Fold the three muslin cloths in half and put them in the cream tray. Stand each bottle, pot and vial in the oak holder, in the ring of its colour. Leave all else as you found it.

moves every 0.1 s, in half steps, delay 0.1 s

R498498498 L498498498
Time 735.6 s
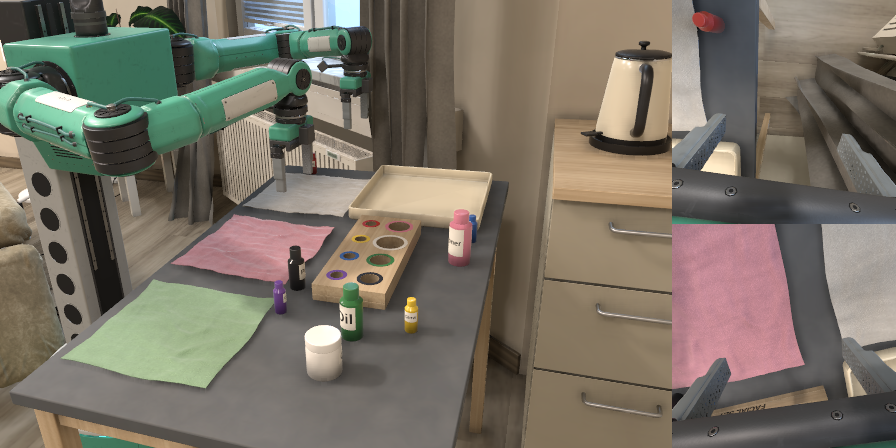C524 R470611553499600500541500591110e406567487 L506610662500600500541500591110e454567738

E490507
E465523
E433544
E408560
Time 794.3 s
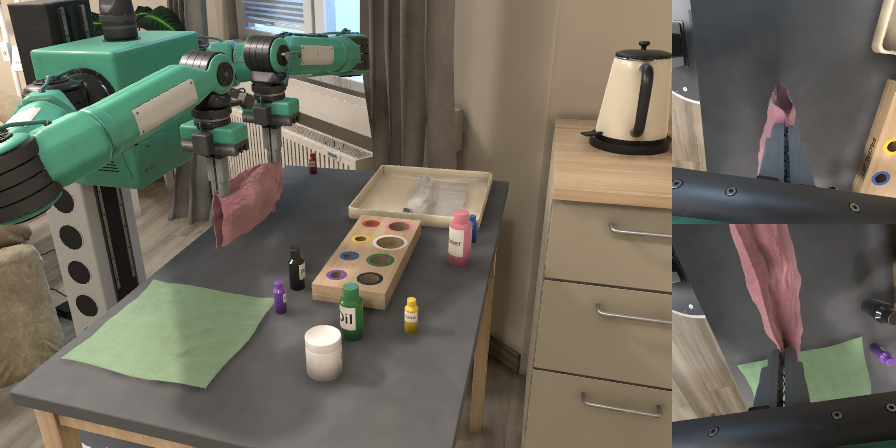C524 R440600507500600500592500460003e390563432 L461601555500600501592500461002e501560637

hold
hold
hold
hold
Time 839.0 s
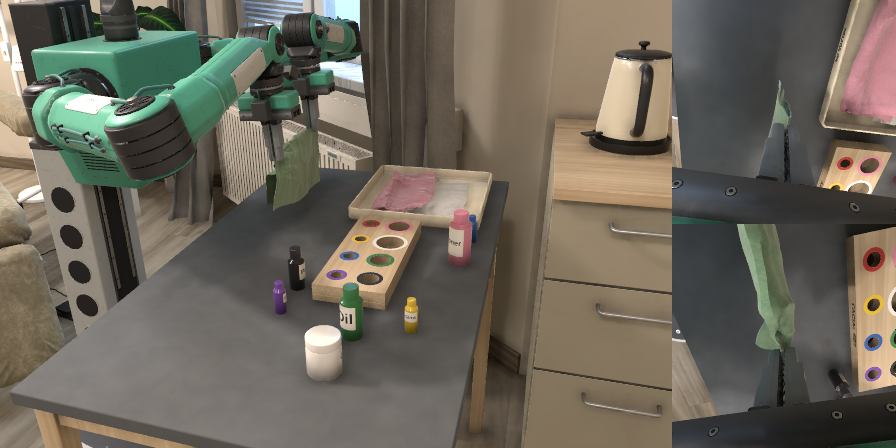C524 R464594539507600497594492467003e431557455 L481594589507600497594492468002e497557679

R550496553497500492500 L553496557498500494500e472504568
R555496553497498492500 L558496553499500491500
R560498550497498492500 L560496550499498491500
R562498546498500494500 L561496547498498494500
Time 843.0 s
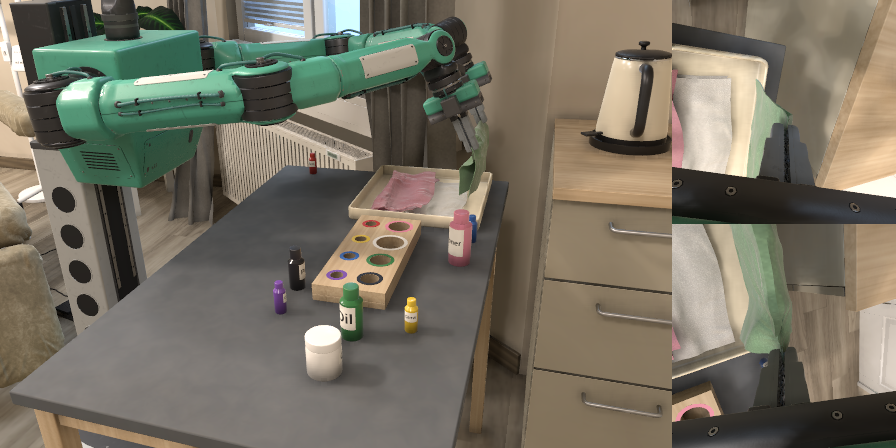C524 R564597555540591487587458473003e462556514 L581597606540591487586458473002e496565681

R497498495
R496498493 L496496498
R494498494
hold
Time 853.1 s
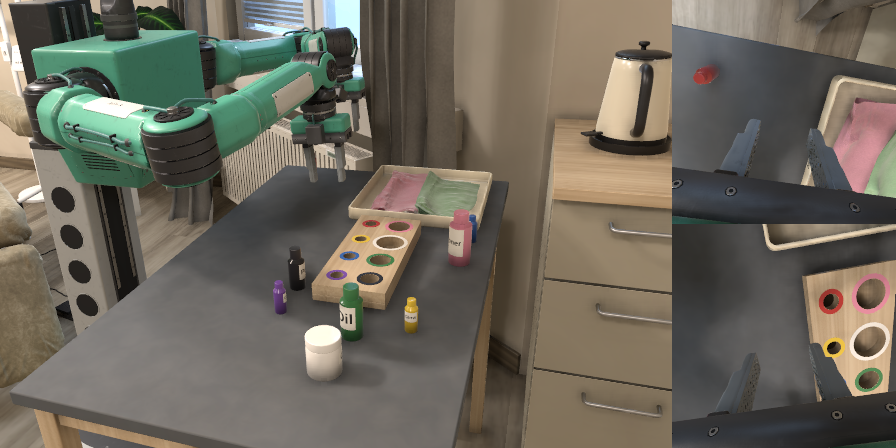C524 R487606538508600498595492470047e438564461 L498607634507600497595492470046e469568722

R453504437 L450512525503500505500
R452504436500500504500 L450516525503500505500
R453502437502500506500 L451522524
R457502440502500506500 L455528522500500504500
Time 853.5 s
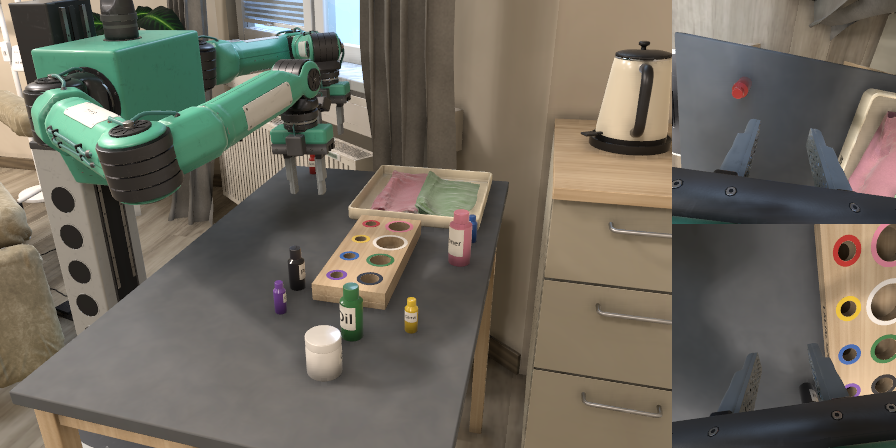C524 R478608525505600499595495470046e425565450 L487611639504600499595496470046e462568728

R459504443500500504500 L459530521500500504500
R463504450500500504500 L465528520502500503500
R468502457 L470526517502500503500
R474500467502502503500 L476522511
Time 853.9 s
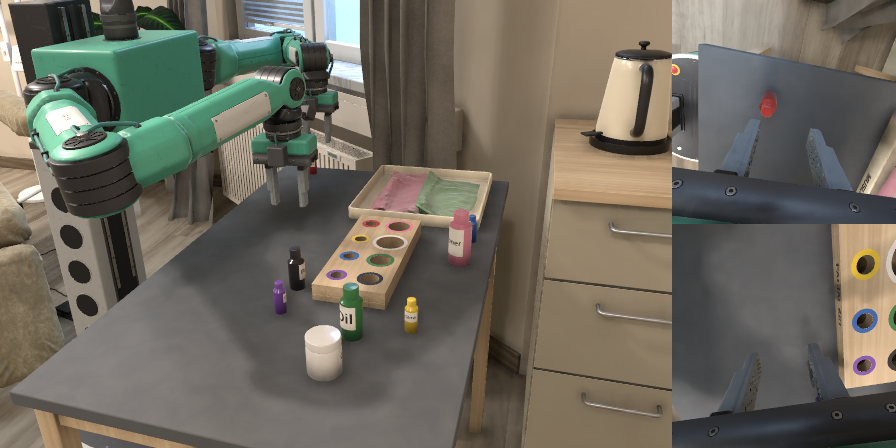C524 R470608513501600500595499470046e413567442 L480617644501600500595499470046e455569733

R480500472 L480516510
R485500481 L485510507
R491500489 L490506504
R495500496
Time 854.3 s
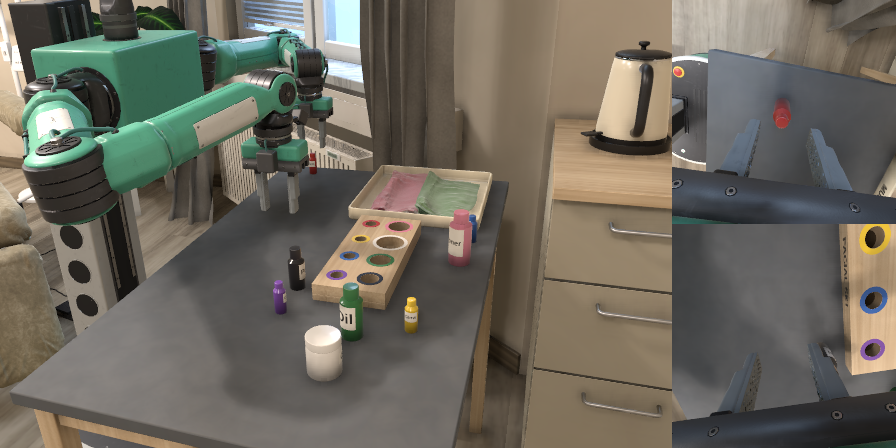C524 R466609508500600501595500469046e406567438 L476621645501600500595499470046e452569735

hold
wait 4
R501498502
hold
R498498501
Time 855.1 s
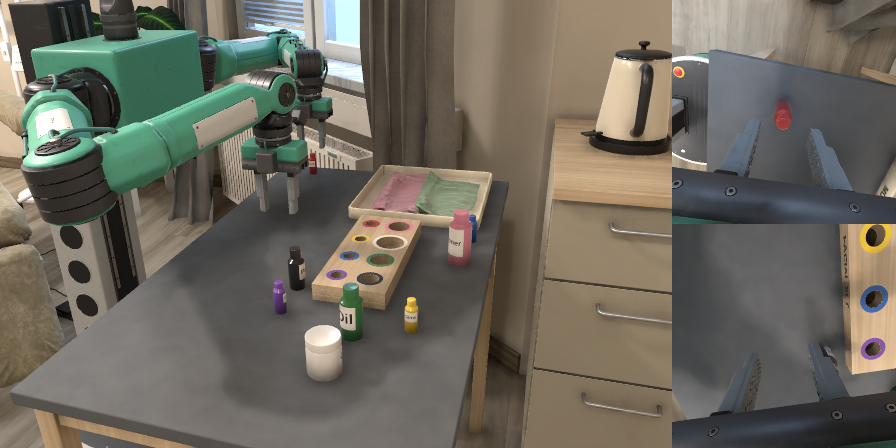C524 R466609508500600501595500469046e406567438 L476621646501600500595499470046e451569735

hold
hold
L498504501501500502497
L498510501501500502495
L497518499
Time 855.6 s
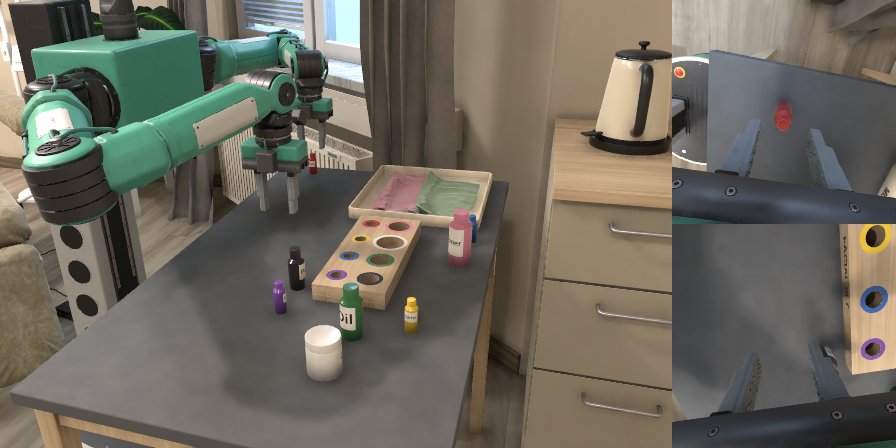C524 R466609508500600501595500469046e406567438 L476622646500600500595500470041e452569735

L497522499500500500497
L497526499
L497526499500500500497
L497526499
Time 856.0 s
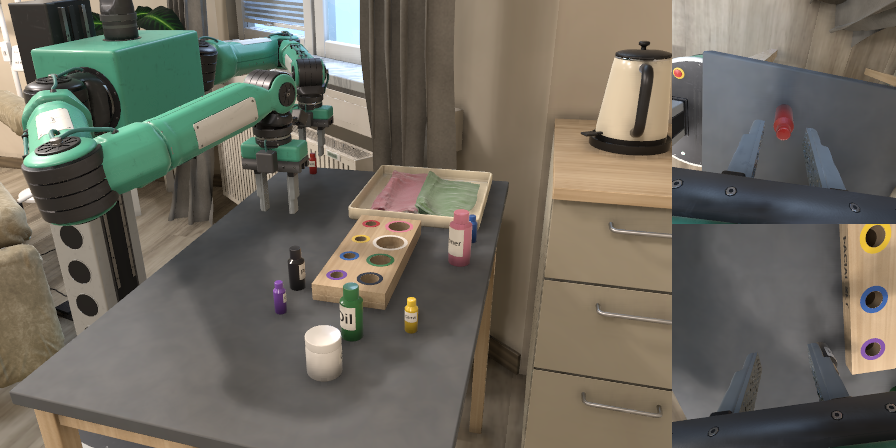C524 R466609508500600501595500469046e406567438 L476627646499600500595501470035e452570735

L496526500
L497520499
L497512499e503498501
Re503494501 Le503492501
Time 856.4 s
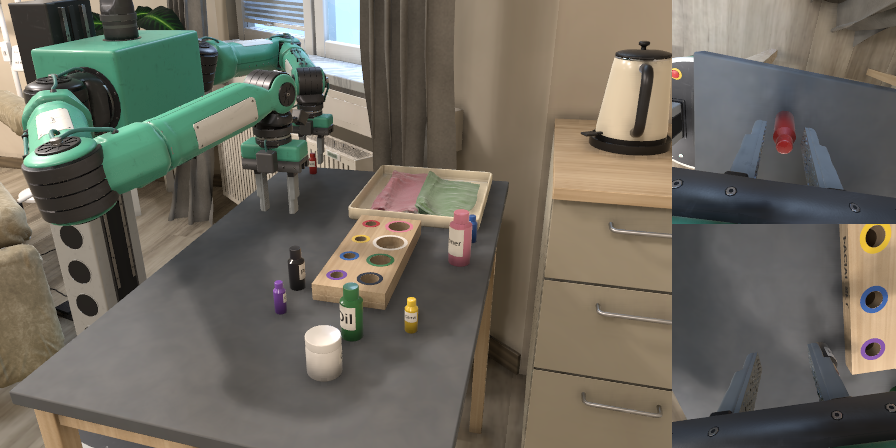C524 R466609508500600501595500469046e406567438 L476632646499600500595501470035e452571735

hold
hold
hold
L500500500500500500495
hold
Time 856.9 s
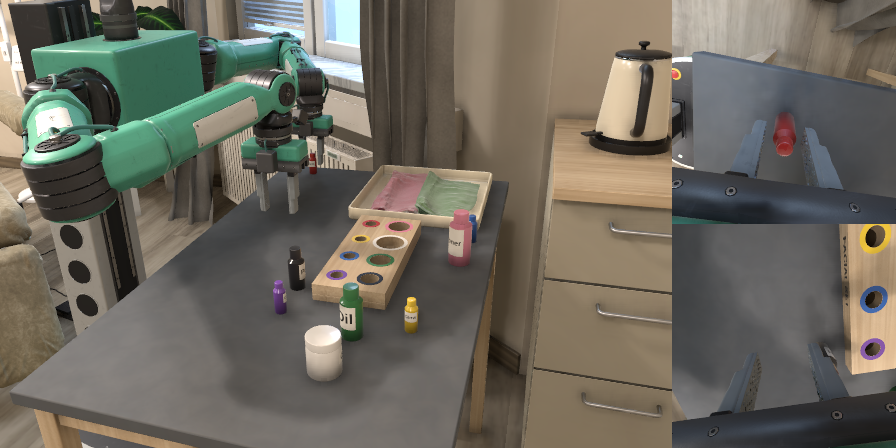C524 R466609508500600501595500469046e406566438 L476633646499600500595501470035e452570735

L497498499500500500495
hold
L497498499500500500495
hold
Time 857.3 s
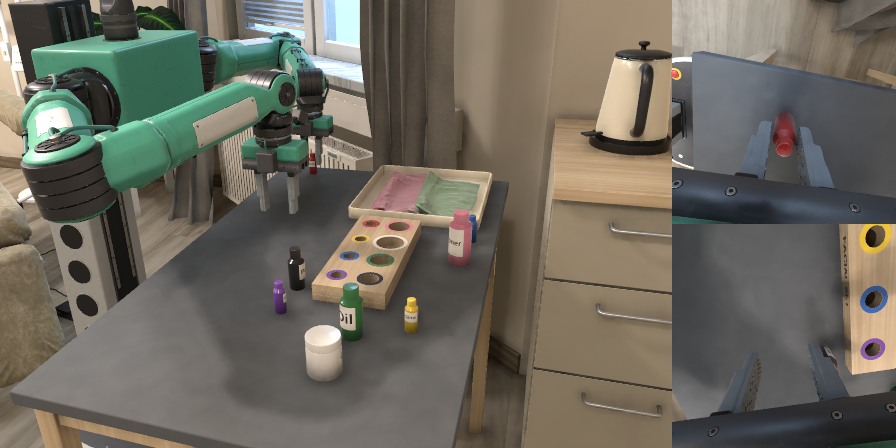C524 R466609508500600501595500469046e406566438 L476633646499600500595501470025e452570735

L500498500500500500495
hold
L497498499499500498495
hold
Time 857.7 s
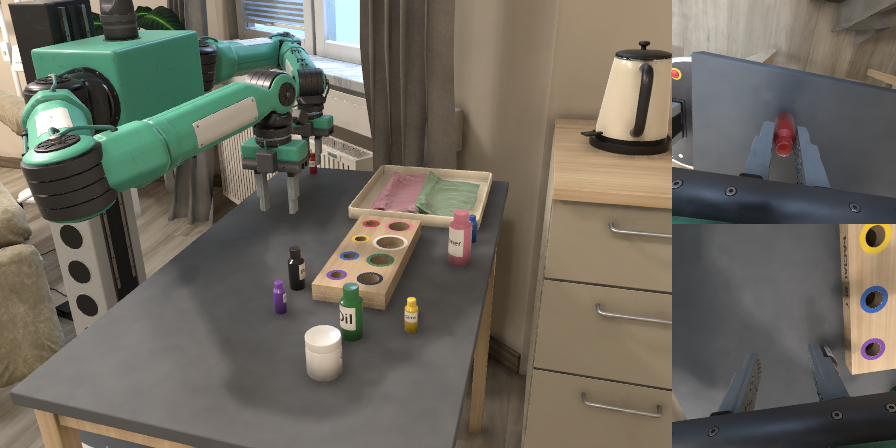C524 R466609508500600501595500469046e406566438 L476633646499600500595501470020e452570735

L498498501500500500500
hold
hold
hold
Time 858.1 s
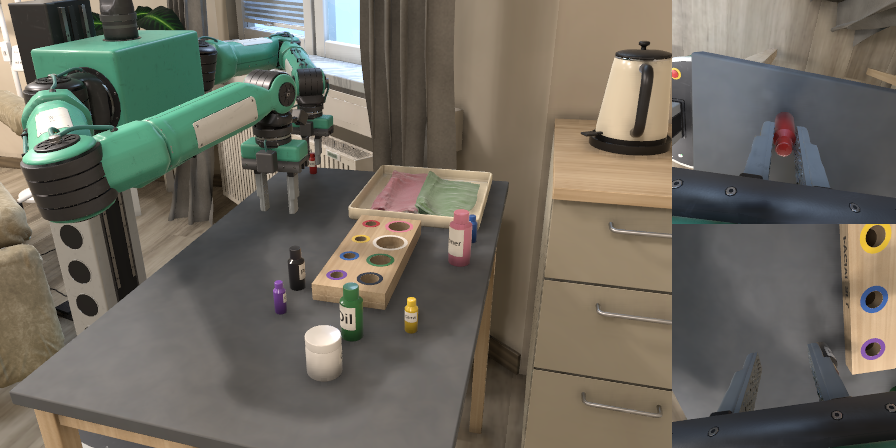C524 R466609508500600501595500469046e406566438 L476633646499600500595501470020e452570735

L497494499
L497488499
L499478498
L498470497
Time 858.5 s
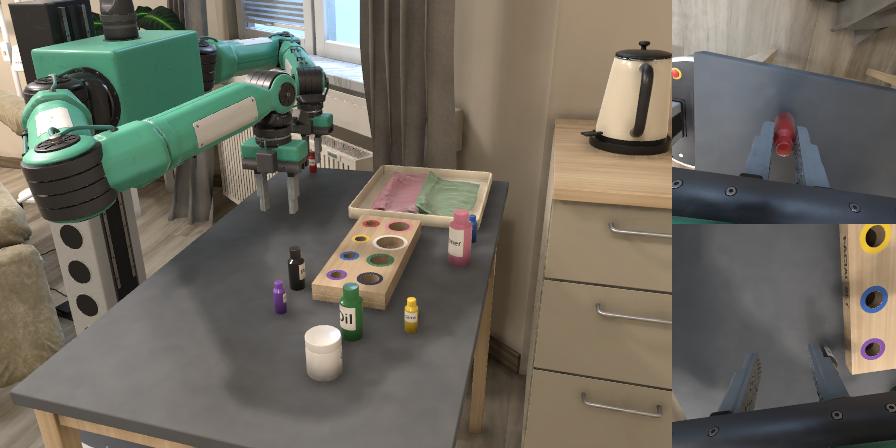C524 R466609508500600501595500469046e406566438 L476631646499600500595501470020e452570735

L498462494
L502460492501500497500
L506462480
L512466466
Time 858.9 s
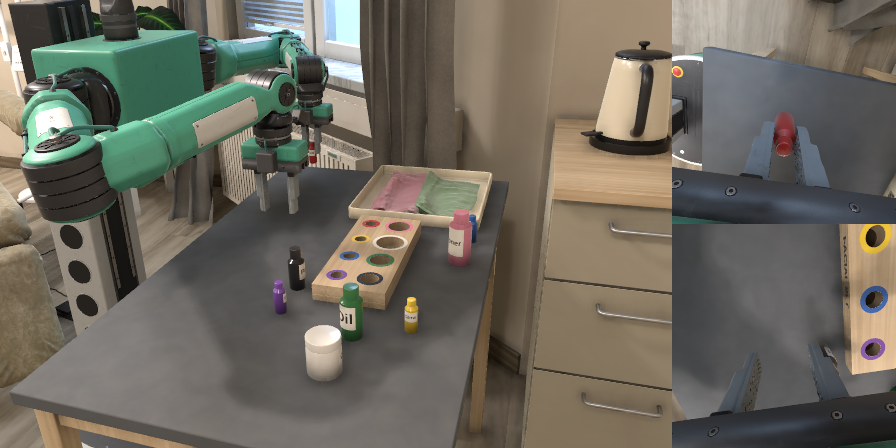C524 R466609508500600501595500469046e406566438 L476624644500600500595500470020e453569734

L525470446
L533472429
L537478420
L537486420
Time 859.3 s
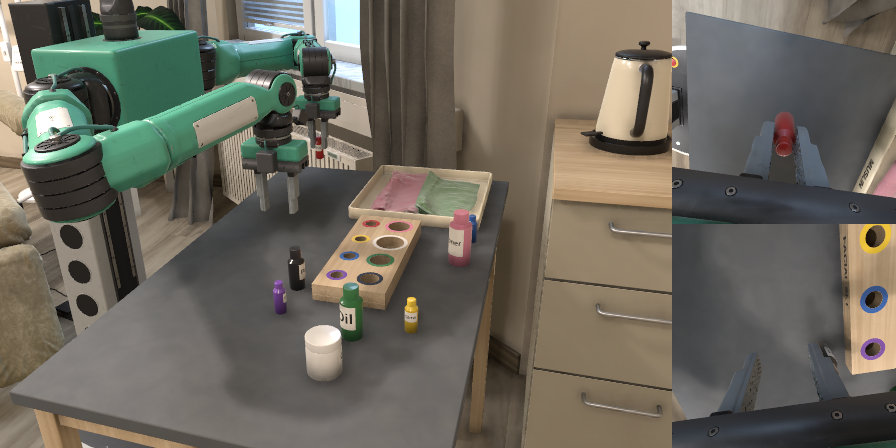C524 R466609508500600501595500469046e406566438 L482618632500600500595500470020e466570725

L536492423
L534496426
L530498429e553500431
L530498429
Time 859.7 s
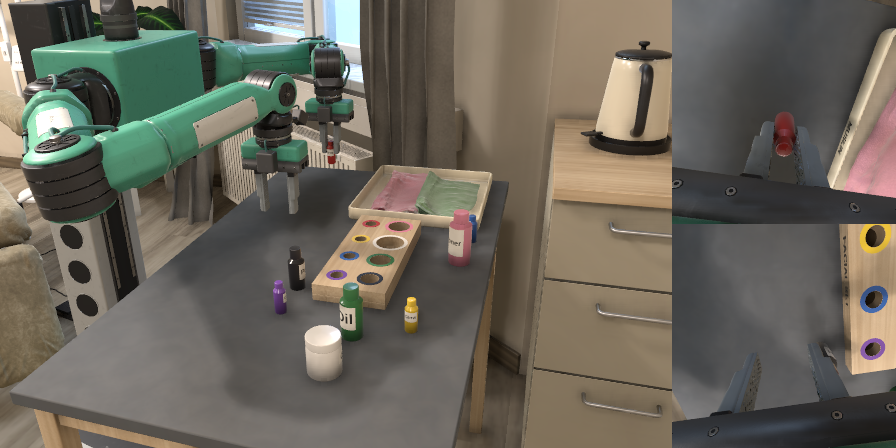C524 R466609508500600501595500469046e406566438 L490616615500600501595500470020e481571709

L530498429
L530498429
L532498427
L532498427
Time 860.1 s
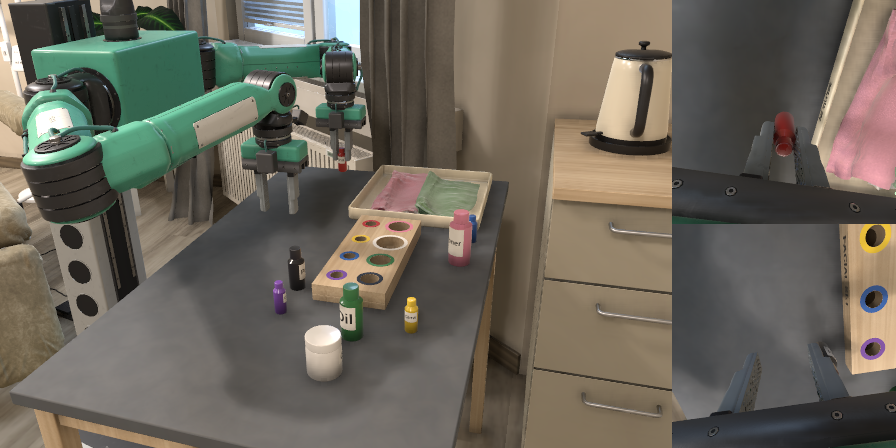C524 R466609508500600501595500469046e406566438 L497616600500600501595500470020e491572694

L531500433
L527500438
L522498446
L519498455
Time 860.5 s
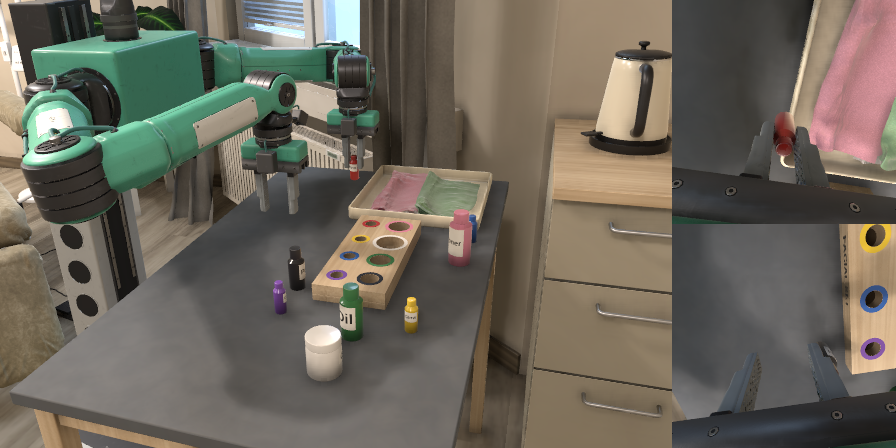C524 R466609508500600501595500469046e406566438 L504616586500600501595500470020e497572679

L515498464
L512498474
L507498481
L504498491e503494486
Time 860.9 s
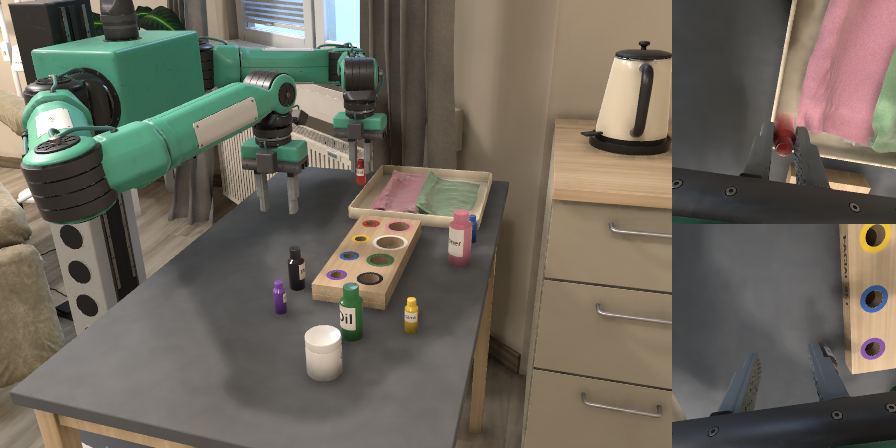C524 R466609508500600501595500469046e406566438 L507616578500600501595500470020e499572671

hold
L498498501
hold
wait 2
L498498501
